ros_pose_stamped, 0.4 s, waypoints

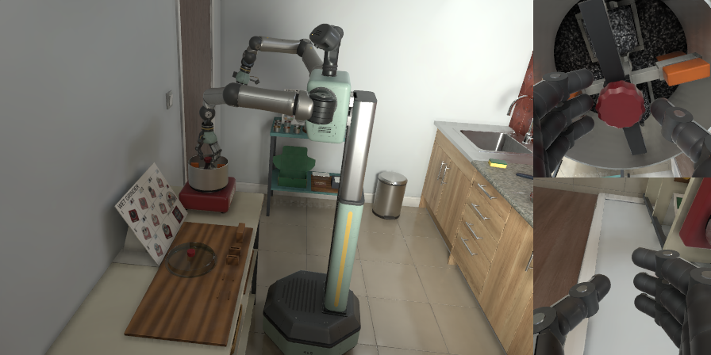R 555 -395 467, 27 9 -96, -28 96 1, 19, tips 0 -19 145, 23 17 147, 0 18 147, -23 17 146. L 605 1 247, 0 0 -100, 98 -20 0, 50, tips 0 34 145, 23 -32 146, 0 -33 146, -23 -32 146. Base. Camera 55 1762 1016, 13 -90 -43, -99 -16 5
right_pose: {position: {x: 0.5545, y: -0.3945, z: 0.4672}, orientation: {x: -0.139, y: 0.980, z: 0.025, w: 0.139}}
right_gripper: {position: 0.0192}
right_thumb: {thumb_x: 0.0000, thumb_y: -0.0193, thumb_z: 0.1450}
right_index: {index_x: 0.0230, index_y: 0.0173, index_z: 0.1465}
right_middle: {middle_x: 0.0000, middle_y: 0.0176, middle_z: 0.1465}
right_ring: {ring_x: -0.0230, ring_y: 0.0174, ring_z: 0.1463}
left_pose: {position: {x: 0.6052, y: 0.0010, z: 0.2465}, orientation: {x: -0.776, y: -0.631, z: -0.001, w: 0.000}}
left_gripper: {position: 0.0496}
left_thumb: {thumb_x: 0.0000, thumb_y: 0.0343, thumb_z: 0.1446}
left_index: {index_x: 0.0230, index_y: -0.0325, index_z: 0.1459}
left_middle: {middle_x: 0.0000, middle_y: -0.0330, middle_z: 0.1463}
left_ring: {ring_x: -0.0230, ring_y: -0.0319, ring_z: 0.1461}
base: {forward: 0.0000, left: 0.0000, turn_left: 0.000}

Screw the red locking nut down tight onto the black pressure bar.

right_pose: {position: {x: 0.5541, y: -0.3947, z: 0.4662}, orientation: {x: -0.139, y: 0.980, z: 0.025, w: 0.139}}
right_gripper: {position: 0.0195}
right_thumb: {thumb_x: 0.0000, thumb_y: -0.0194, thumb_z: 0.1450}
right_index: {index_x: 0.0230, index_y: 0.0172, index_z: 0.1466}
right_middle: {middle_x: 0.0000, middle_y: 0.0179, middle_z: 0.1466}
right_ring: {ring_x: -0.0230, ring_y: 0.0174, ring_z: 0.1462}
left_pose: {position: {x: 0.6049, y: 0.0015, z: 0.2464}, orientation: {x: -0.410, y: -0.912, z: -0.001, w: 0.001}}
left_gripper: {position: 0.0488}
left_thumb: {thumb_x: 0.0000, thumb_y: 0.0343, thumb_z: 0.1445}
left_index: {index_x: 0.0230, index_y: -0.0319, index_z: 0.1459}
left_middle: {middle_x: 0.0000, middle_y: -0.0331, middle_z: 0.1464}
left_ring: {ring_x: -0.0230, ring_y: -0.0320, ring_z: 0.1461}
base: {forward: 0.0001, left: -0.0001, turn_left: 0.000}
